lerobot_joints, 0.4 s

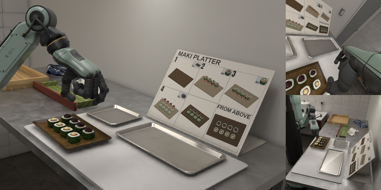R joints 9 1 139 -17 -107 17, 450 -98 155, 0 0 -100, 82 -57 0, 34, tips 20 19 135, 21 93 136, 8 53 89, -13 48 79. Torso joints 683. Base. Camera 302 -1022 473, 32 90 -29, 95 -32 7
{"j1.pos": 8.5, "j2.pos": 1.4, "j3.pos": 139.0, "j4.pos": -16.6, "j5.pos": -107.1, "j6.pos": 16.6, "grip.pos": 30, "thumb_x.pos": 20.1, "thumb_y.pos": 19.5, "thumb_z.pos": 134.8, "index_x.pos": 20.9, "index_y.pos": 92.9, "index_z.pos": 136.0, "middle_x.pos": 8.3, "middle_y.pos": 52.7, "middle_z.pos": 89.4, "ring_x.pos": -13.2, "ring_y.pos": 48.2, "ring_z.pos": 79.3, "t1.pos": 682.7, "forward.pos": 0.0, "left.pos": 0.0, "turn_left.pos": 0.0}

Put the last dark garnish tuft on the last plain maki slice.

{"j1.pos": 8.9, "j2.pos": 1.4, "j3.pos": 139.1, "j4.pos": -16.4, "j5.pos": -107.3, "j6.pos": 16.3, "grip.pos": 30, "thumb_x.pos": 20.1, "thumb_y.pos": 19.4, "thumb_z.pos": 134.8, "index_x.pos": 21.0, "index_y.pos": 92.9, "index_z.pos": 136.1, "middle_x.pos": 8.3, "middle_y.pos": 52.5, "middle_z.pos": 88.9, "ring_x.pos": -13.2, "ring_y.pos": 48.4, "ring_z.pos": 79.1, "t1.pos": 682.7, "forward.pos": 0.1, "left.pos": 0.0, "turn_left.pos": 0.0}
